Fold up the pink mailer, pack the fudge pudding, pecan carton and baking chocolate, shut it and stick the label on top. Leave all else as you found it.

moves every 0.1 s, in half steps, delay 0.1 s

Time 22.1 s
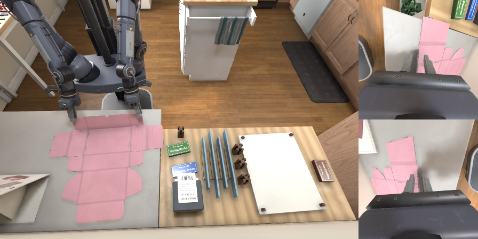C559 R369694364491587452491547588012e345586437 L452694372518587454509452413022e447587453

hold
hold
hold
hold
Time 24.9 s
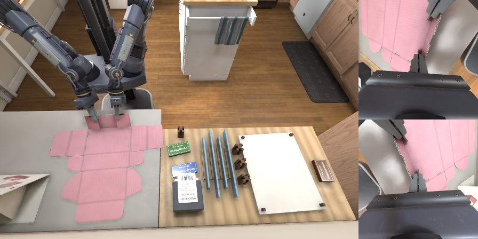C559 R398692364519585451485453413002e338590424 L424692366492585448471547583002e461592447

R497504504 L503498496501488506500
R497502499500500500500 L511492486499464521500
R495500496502512495500 L520486474497438533533
R492494484503536480500 L531482468495420543500
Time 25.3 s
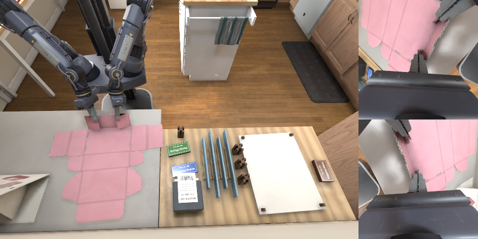C559 R398692363519585451486453413002e337590424 L425691364492584447452544576001e461591447

R485486472503562467533 L537482472495412547500
R475484465506580459500 L545486479495408547500
R467484465506588454500 L548488484493410548500
R459488469505592453500 L541488488492420542500e488496504
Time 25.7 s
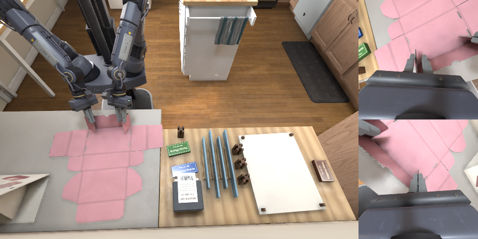C559 R395689357515583446437466430002e339589426 L433688359500581442405519526027e456590448

R457492477505588453500 L535492484499436532500e496502493
R466490482503570462500 L527502470516462519500
R471492483502556470500 L520512456536486509500
R480498479509540482500 L514520448546500506500
